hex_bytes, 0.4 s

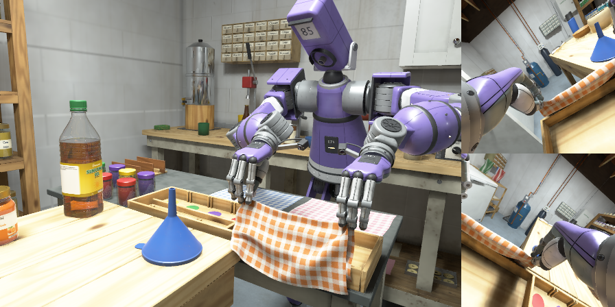R 39 220 671, -21 91 -35, -47 -41 -78, 0, tips 15 37 124, 23 48 125, 5 47 126, -13 47 122. L 216 220 555, -24 91 -33, 52 41 75, 0, tips 16 -43 122, 21 -57 125, 4 -53 124, -12 -51 121. Base. Camera 333, 0 18 98, 100 -3 0

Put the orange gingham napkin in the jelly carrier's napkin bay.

80966D833800800800FFF80080080080080080080080080080080080080C98F835800800800FE9800800800800800800800800800800800800800800800
